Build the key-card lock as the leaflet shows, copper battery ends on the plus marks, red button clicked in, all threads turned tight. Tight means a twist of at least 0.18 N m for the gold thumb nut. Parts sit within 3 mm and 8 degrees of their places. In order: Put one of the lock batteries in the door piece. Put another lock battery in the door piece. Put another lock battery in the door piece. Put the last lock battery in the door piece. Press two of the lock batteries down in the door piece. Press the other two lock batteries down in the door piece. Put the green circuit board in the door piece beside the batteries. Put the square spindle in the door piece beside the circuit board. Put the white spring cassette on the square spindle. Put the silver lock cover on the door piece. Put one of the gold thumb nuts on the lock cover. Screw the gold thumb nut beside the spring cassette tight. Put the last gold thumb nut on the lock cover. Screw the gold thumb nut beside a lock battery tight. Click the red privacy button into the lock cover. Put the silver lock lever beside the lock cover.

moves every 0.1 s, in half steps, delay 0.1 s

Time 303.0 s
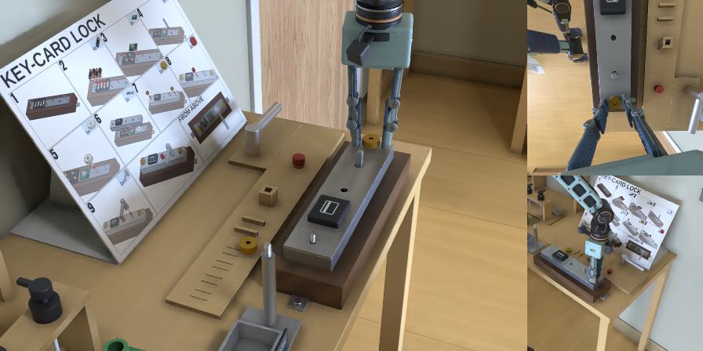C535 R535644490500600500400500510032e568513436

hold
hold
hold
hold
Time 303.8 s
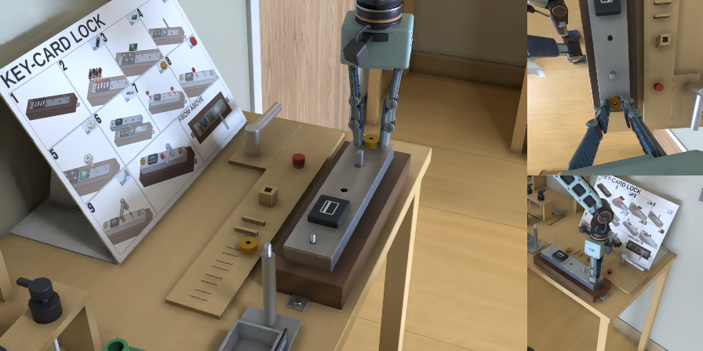C535 R535644490500600500409500542025e565513434

R500500500501616498500
R499500502500616500500
R499500502500616500500
R499500502501618498500e458508479
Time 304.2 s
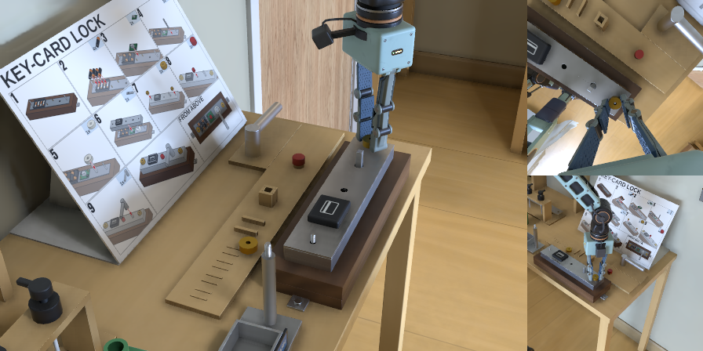C535 R535644490500600500475500597025e558513430

R499500502501618498500
R499500502501616498500
R499500502501618498500
R499500502501616498500
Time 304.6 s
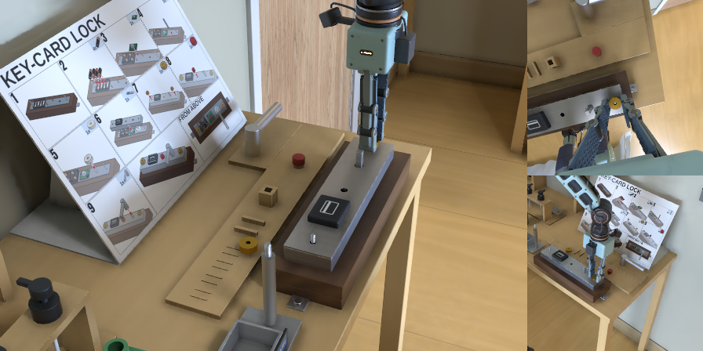C535 R535644490500600500559500580025e550515426

R499500502503616500500
R499500502503616500500e459516478
R499500502501616498490
R499500502501618498500
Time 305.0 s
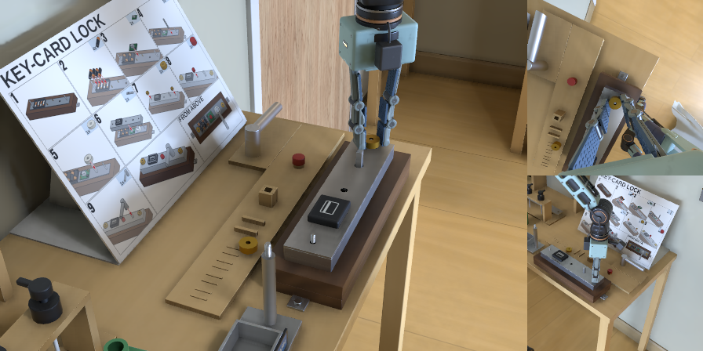C535 R535644490500600500600500505025e541519422

R499500502501616498500
R499500502500616500500
R499500502500616500500
R499500502501616498500
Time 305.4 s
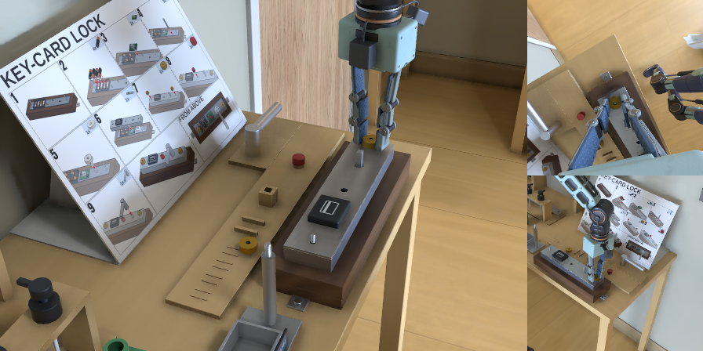C535 R535644490500600499566500425025e534523419

R499500502501616498500e461530479
R499500502501616498500
R500500500501616498500
R500500500500616500500
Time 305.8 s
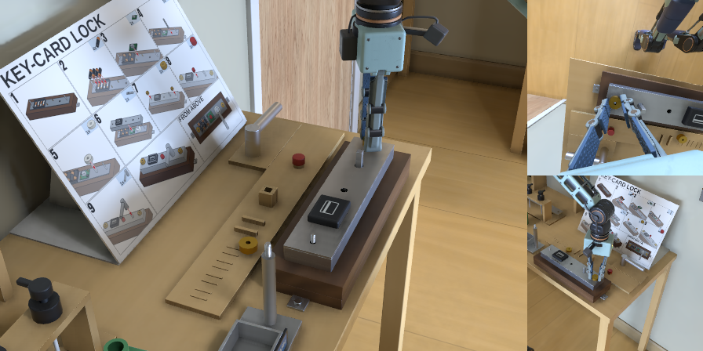C535 R535644490500600499485499401024e526530415

R500500500502592501500
R500498500501546498500
hold
hold
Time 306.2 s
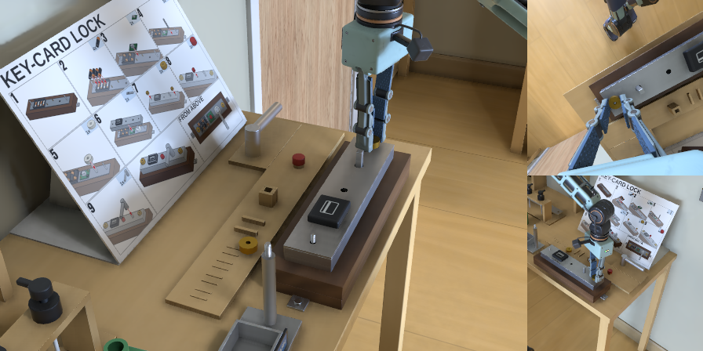C535 R535644490500600500436500423024e524533414

hold
R500498500500500500510
R500498500500500500508
hold
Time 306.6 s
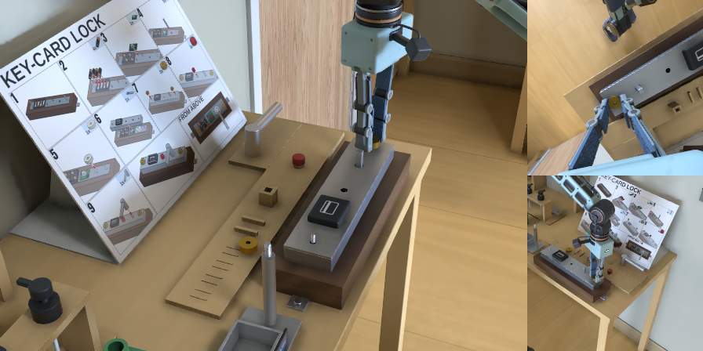C535 R535644490500600500436500423032e524532414

hold
R501502498500474500500e502498501
R501502498500430500500
R500500500500400500500
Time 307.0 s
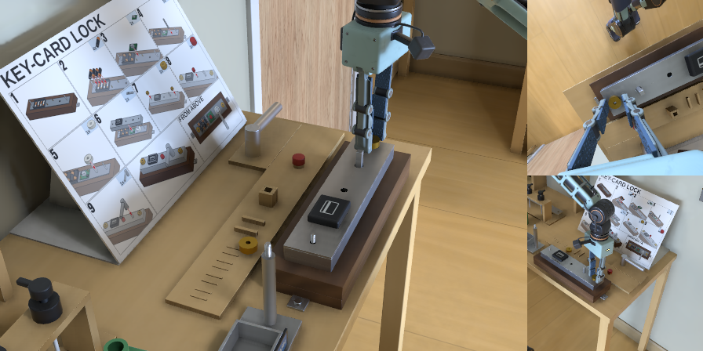C535 R535644490500600500457500410032e525531414

R500500500500392500500
R500500500500390500500
R500500500500392500500e527476514
R502500501500392500500
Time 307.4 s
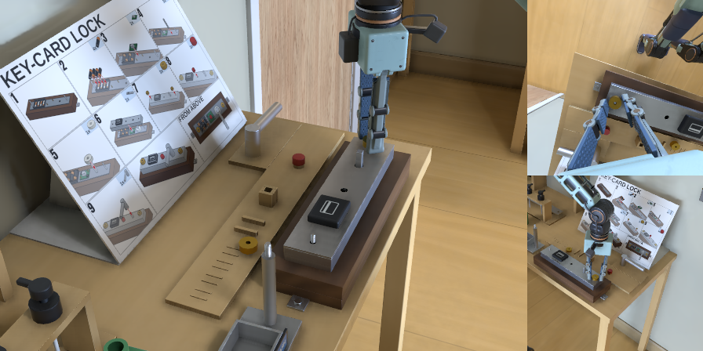C535 R535644490500600500537500407032e531525417

R500500500500392500500
R500500500498390499500
R500500500498390499500
R500500500499390502500
